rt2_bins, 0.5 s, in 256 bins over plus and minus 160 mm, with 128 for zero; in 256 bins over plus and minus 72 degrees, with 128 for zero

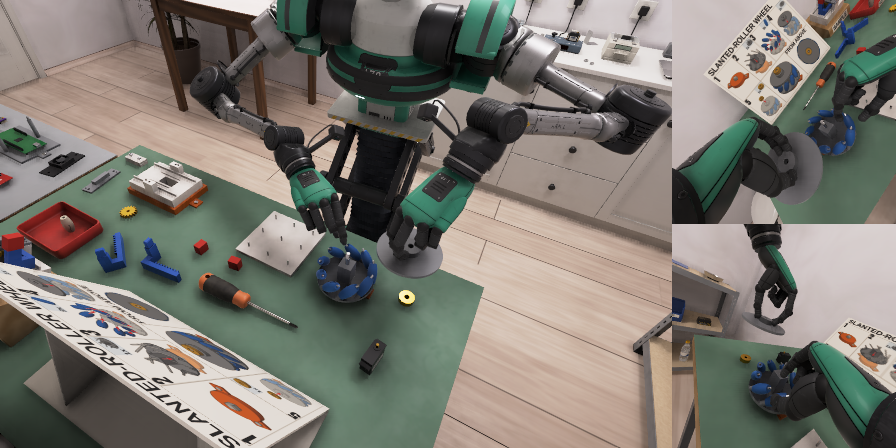R 470 80 898, 19 51 -84, 65 57 50, 16, tips 15 25 125, 15 69 126, 6 44 72, -10 41 65, -22 39 59. L 496 217 966, 0 0 -100, -90 44 0, 26, tips 15 -26 124, 24 -66 125, 6 -68 125, -11 -43 56, -22 -42 51. Base. Camera 935 265 1408, -66 -28 -69, -42 91 4

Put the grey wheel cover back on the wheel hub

0 124 72 169 109 137 114 213 128 128 128 128 128 128 128 127 129 128 128 128 128 128 128 140 58 116 128 128 128 224 128 128 128 128 128 128 128 128 128 128 128 128 128 128 128 128 128 128
